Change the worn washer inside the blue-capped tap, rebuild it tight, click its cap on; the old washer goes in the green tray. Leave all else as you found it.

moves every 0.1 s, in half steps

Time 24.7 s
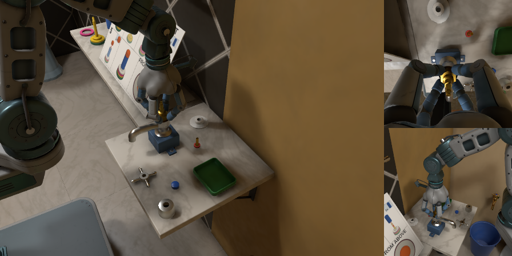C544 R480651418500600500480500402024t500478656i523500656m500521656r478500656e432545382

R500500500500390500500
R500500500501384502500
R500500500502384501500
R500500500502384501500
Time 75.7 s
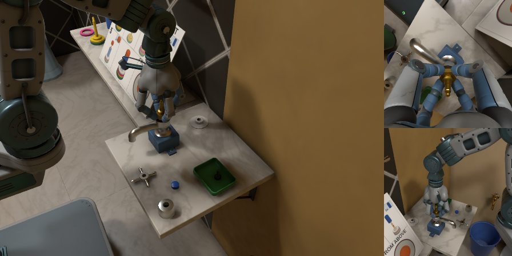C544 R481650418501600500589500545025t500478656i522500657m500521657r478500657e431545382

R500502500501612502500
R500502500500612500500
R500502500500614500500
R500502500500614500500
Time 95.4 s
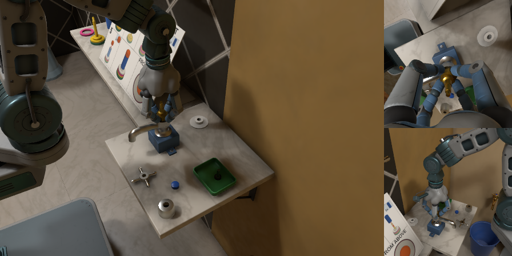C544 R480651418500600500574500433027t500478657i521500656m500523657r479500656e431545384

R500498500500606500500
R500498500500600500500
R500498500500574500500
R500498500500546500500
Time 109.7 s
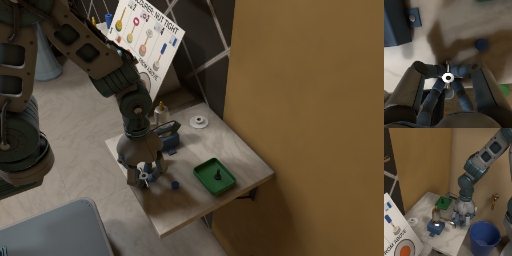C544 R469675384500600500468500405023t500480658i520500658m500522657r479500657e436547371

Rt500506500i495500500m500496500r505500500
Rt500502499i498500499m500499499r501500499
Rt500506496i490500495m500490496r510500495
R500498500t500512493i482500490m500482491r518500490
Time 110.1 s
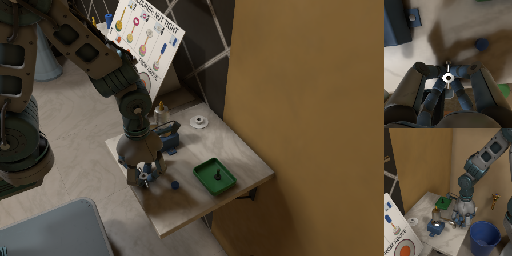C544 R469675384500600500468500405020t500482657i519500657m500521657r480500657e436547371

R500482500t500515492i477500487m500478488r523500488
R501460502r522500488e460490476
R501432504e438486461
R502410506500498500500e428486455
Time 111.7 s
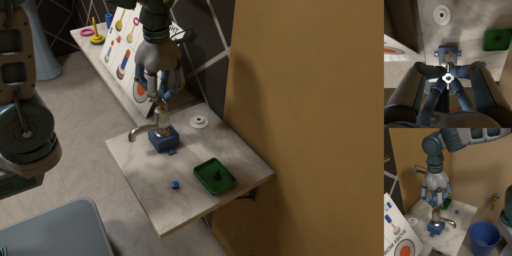C544 R481634418500600500476500403018t500483657i518500657m500520657r481500657e426544377

R501514502
hold
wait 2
R500500500
R500502500
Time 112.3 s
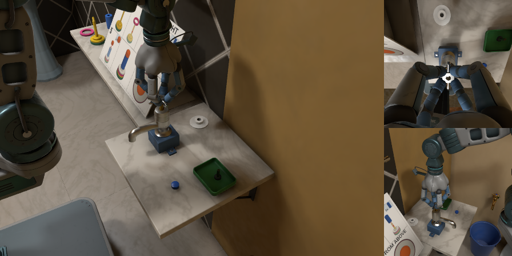C544 R481635418500600500476500403018t500483657i518500657m500520657r481500657e427544377

R500504500
R500508500
R500510500
R500512500
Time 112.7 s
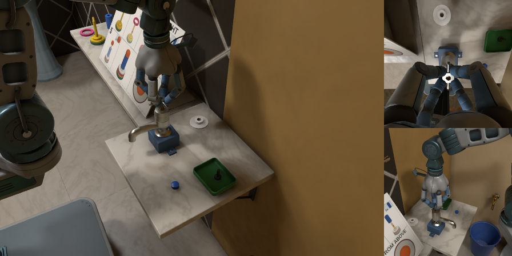C544 R481637418500600500476500403018t500483657i518500657m500520657r481500657e427544378

R500512500
R500512500
R500510500
R500510500
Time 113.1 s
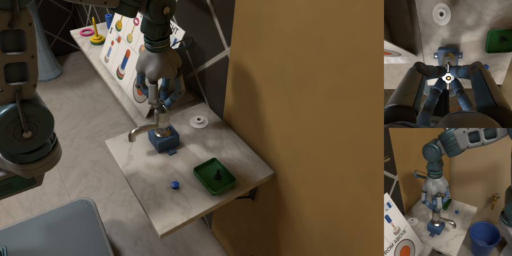C544 R481639418500600500476500403018t500483657i518500657m500520657r481500657e428544378

R500510500
R500512500
R500508500
R500504500
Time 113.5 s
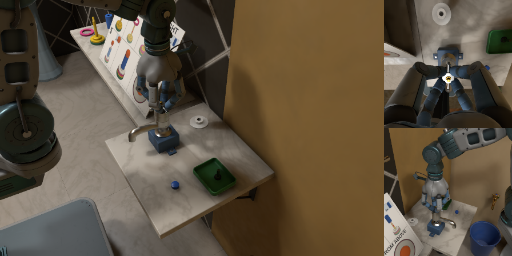C544 R481641418500600500476500403018t500483657i518500657m500520657r481500657e429545379

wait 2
Rt500507497i489500495m500489495r511500495
R500502500t500501500i499500500m500501500r499500500
Rt500498500i502500500m500502500r498500500
Rt500496500i504500500m500504500r496500500
Rt500490500i509500500m500508500r492500500
Rt500490500i509500500m500509500r491500500
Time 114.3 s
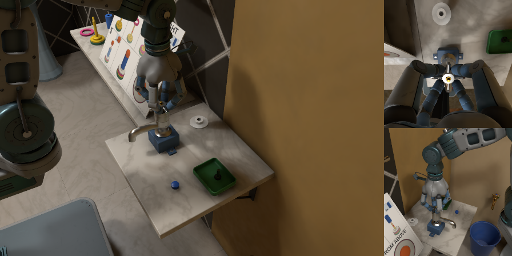C544 R481641418500600500476500403032t500476657i525500657m500526657r475500657e429545379

Rt500493500i506500500m500504500r495500500
R500496500t500498500
R500480500
R501462496
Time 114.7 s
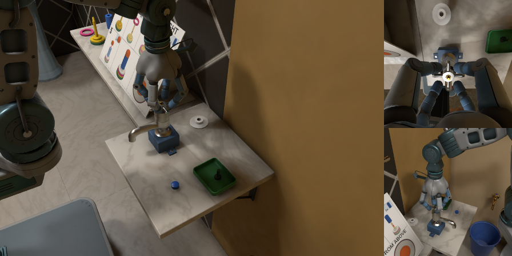C544 R481640418500600500476500403039t500471657i529500657m500529657r471500657e428545378

R508456469
R514464438
R520490414
R524514404
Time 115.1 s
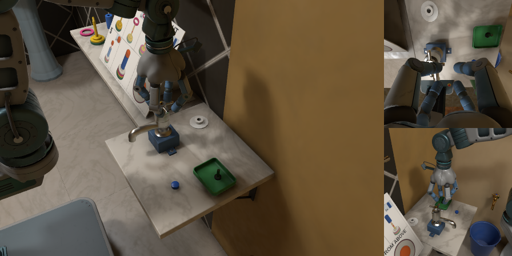C544 R484634405500600500476500403038t500471657i529500657m500529657r471500657e425544372

R525528402
R525532402
R523540409
R520548420
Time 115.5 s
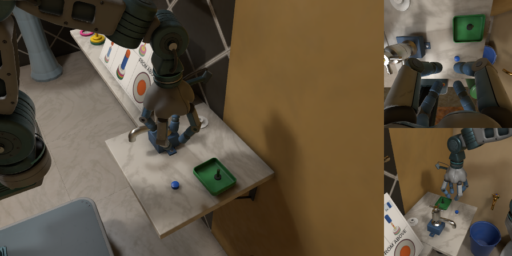C544 R489642385500600500476500403038t500471657i529500657m500529657r471500657e426544366

R515554442
R508552462e525514487
R504542482
R500530494
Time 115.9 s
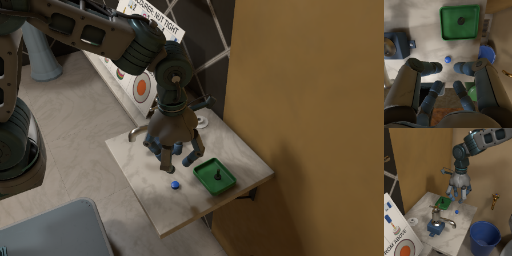C544 R491652377500600500476500403038t500471657i529500657m500529657r471500657e432547363

R500516500
hold
hold
hold
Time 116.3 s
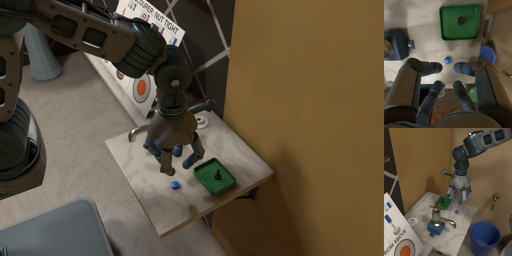C544 R491653377500600500476500403038t500471657i529500657m500529657r471500657e432547363

R500518500
R500540500
R501564502
R499576502
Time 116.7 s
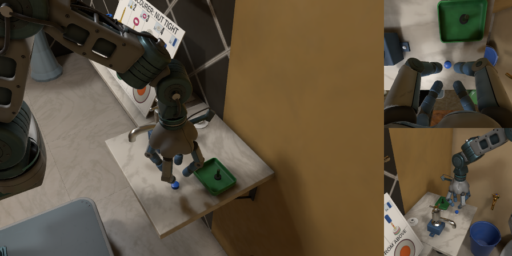C544 R490663378500600500476500403038t500471657i529500657m500529657r471500657e437549365

R498574501
R498562501t500505500i495500500m500496500r504500500
R498544499
R500528500t500505500i495500500r504500500
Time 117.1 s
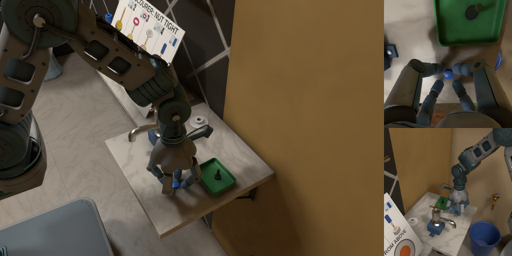C544 R490675378500600500476500403031t500476657i525500657m500526657r474500657e445553367

R500514500t500505500i495500500m500496500r504500500
Rt500505500i495500500r504500500
Rt500505500i495500500m500496500r504500500
Rt500505500i495500500m500496500r504500500
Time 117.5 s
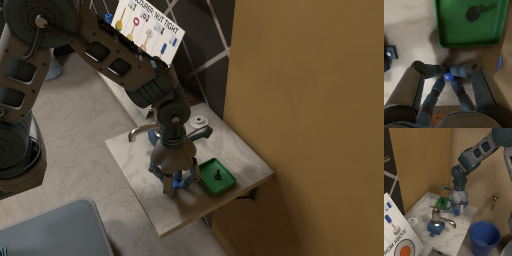C544 R490675378501600500476501403023t500481657i520500657m500522657r478500657e446554367

Rt500505500i495500500r504500500
Rt500505500i495500500m500496500r504500500
R499506496499500502500t500505500i499500500m500496500r502500500
Rt500503499i496500498m500497499r503500499
Rt500505497i491500495m500493496r508500496
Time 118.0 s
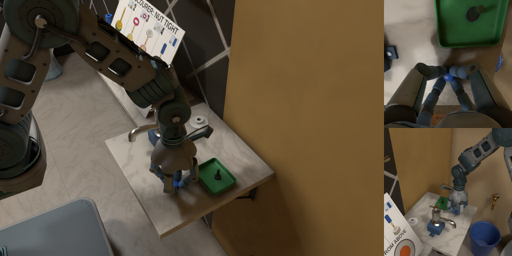C544 R491675378500600501476501403017t500484658i517500658m500520658r480500658e446554367

Rt500508495i487500493m500488493r513500493
R497504497m500489494r512500494
R498490499
R498472499
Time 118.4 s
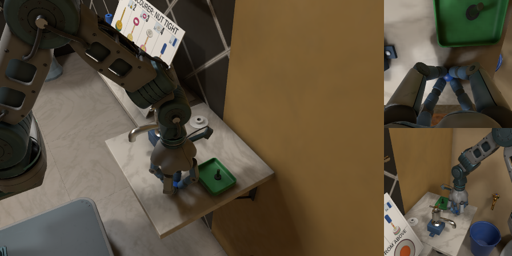C544 R490675378500600500476500403016t500484657i516500657m500519656r481500657e445554367

R501444502
R500422506
R496408516
R493404527e444476492
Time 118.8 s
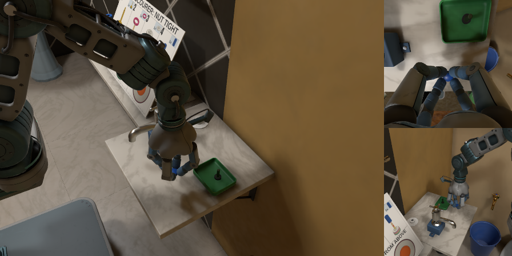C544 R490660379500600500476500403016t500484657i516500657m500519656r481500657e436548366

R489408544
R485416560
R482430578
R478444587
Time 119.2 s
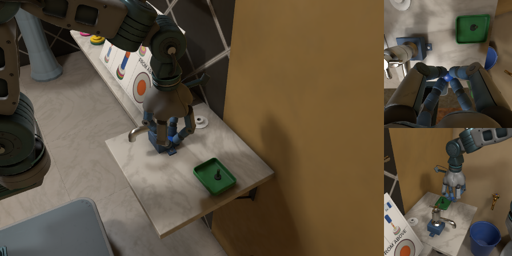C544 R487642391501600500476500403016t500484657i516500657m500519656r481500657e427545367

R478454587
R479460584
R481468576
R483476567
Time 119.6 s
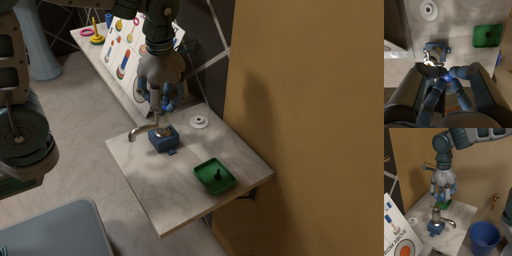C544 R483633409500600500476500403016t500484657i516500657m500519656r481500657e425544373

R487490553
R491504542
R494514524
R497518511
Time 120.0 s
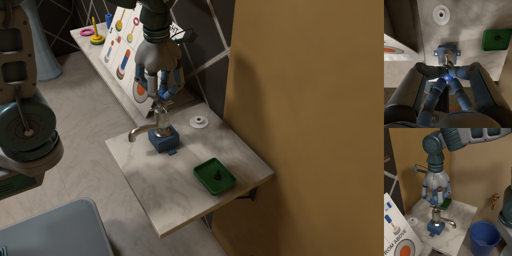C544 R481633418500600500476500403016t500484657i516500657m500519656r481500657e426544377

hold
R499504498
hold
hold
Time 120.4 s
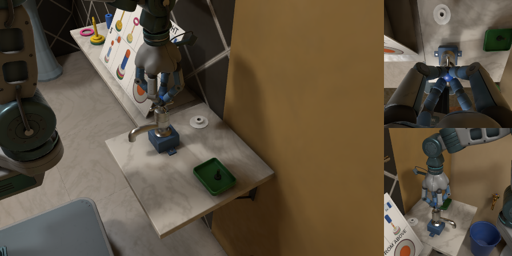C544 R480635418500600500476500403016t500484657i516500657m500519656r481500657e426544378

hold
R502502501
R502504501
R502506501
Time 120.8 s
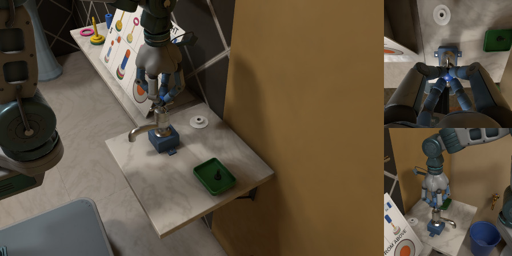C544 R481635418500600500476500403016t500484657i516500657m500519656r481500657e427544378

R500506500
R500508500
R500508500
R500508500
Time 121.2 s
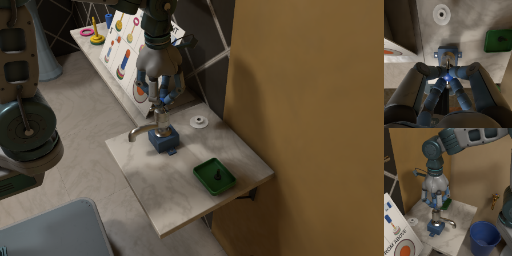C544 R481637418500600500476500403016t500484657i516500657m500519656r481500657e427544378

R500506500
R500504500
hold
R500500500
Rt500506497i489501495r511501494
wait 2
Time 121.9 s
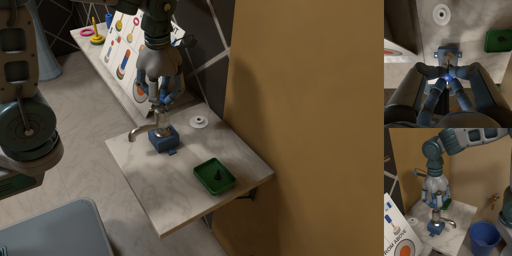C544 R481637418500600500476500403016t500484657i516500657m500519656r481500657e428544378

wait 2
Rt500507497i487501494m500488495r513501494
R500506500t500513493i480501488m500480489r520501489
R500512500t500516491i475501485m500476486r525501485
R500516500i475501484r525501485
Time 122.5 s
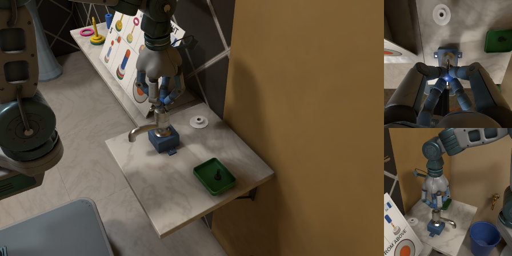C544 R481638418500600500476500403015t500485656i515500657m500518656r482500656e428544378

R500516500i476501485m500476486r525501485
Ri476501485r525501485
R499514498i476501486r525501486
hold
R499516498
hold
Ri475500485
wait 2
R499514498t500510495i485500491m500485492r515500492
Rt500502499i497500499m500497499r503500499
Rt500498500i502500500m500502500r498500500
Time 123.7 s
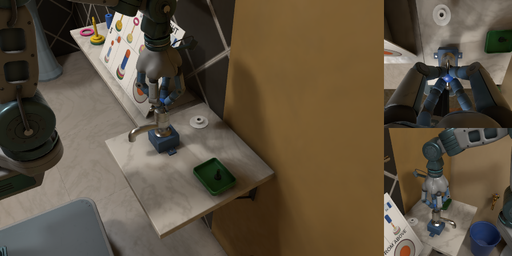C544 R481638418500600500476500403016t500484656i516500657m500519656r481500656e428544379

R499512498t500496500i504500500m500504500r496500500
Rt500491500i509500500m500508500r492500500
Rt500476500i524500500m500521501r477500500
Rt500471500i527500500m500522501r474500500
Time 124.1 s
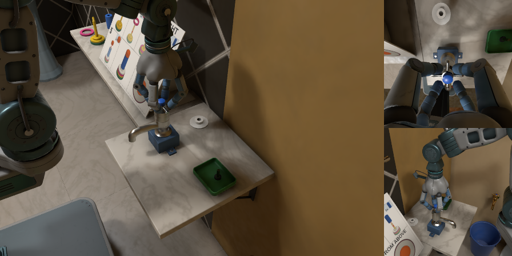C544 R481640418500600500476500403035t500473657i526500657m500528657r472500657e428544379

Rt500481501i519500501r483500501
Rt500493500m500508500
hold
R500488500t500501500i501500500
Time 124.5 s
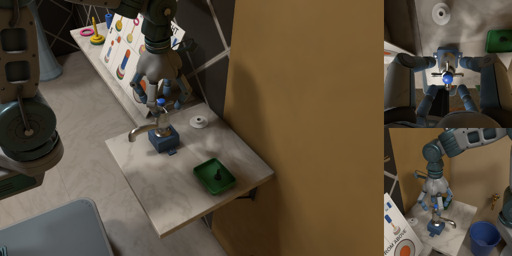C544 R481639418500600500476500403070t500455657i544500658m500544657r455500658e428544379

R500468500
R491444498502500493500
R479424493506500484500
R463420487508500475500
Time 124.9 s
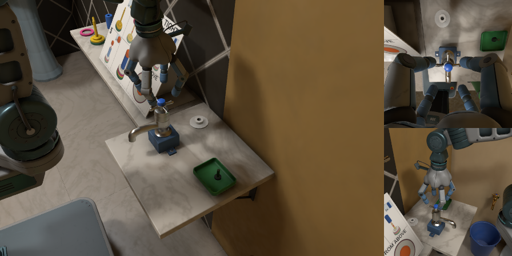C544 R478627417508600503476505403070t500455657i545500658m500544657r455500658e421543374

R456434483510500468500
R454450483510500466500
R454458483510500468500
R459464486509498471500
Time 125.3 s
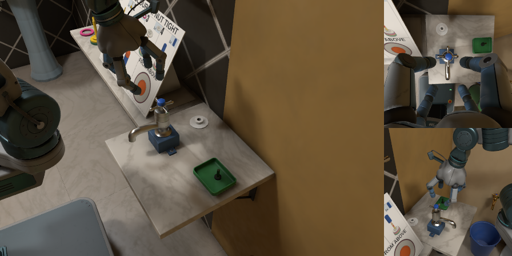C544 R470617414529595510478517404070t500455657i545500658m500544657r455500658e404545355

R465470487508500475500
R475478490505500480500
R482484495503500487500e552512461
R489492499500500494500e536500486
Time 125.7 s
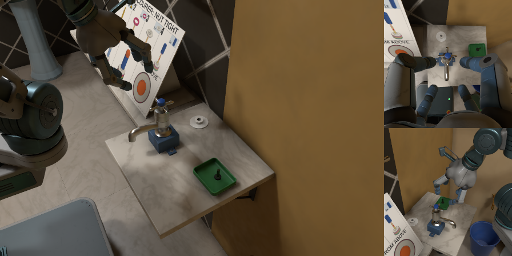C544 R465611412544589515482525405070t500455657i545500658m500544657r455500658e410552340

hold
R499500502
R500500500500500500500
hold
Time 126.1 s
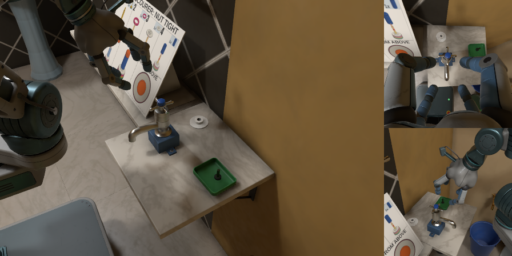C544 R464611412544588515482525405070t500455657i545500658m500544657r455500658e412552339

hold
hold
hold
hold
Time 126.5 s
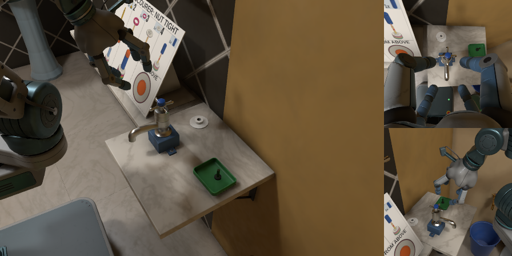C544 R464611412544588515482525405070t500455657i545500658m500544657r455500658e412552339

hold
hold
hold
hold
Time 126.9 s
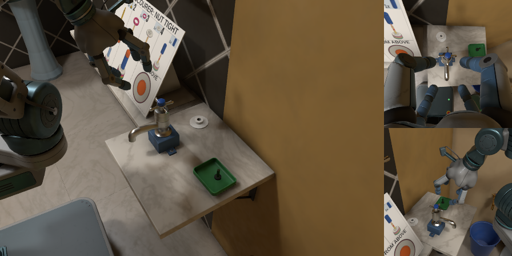C544 R464611412544588515482525405070t500455657i545500658m500544657r455500658e412552339

done
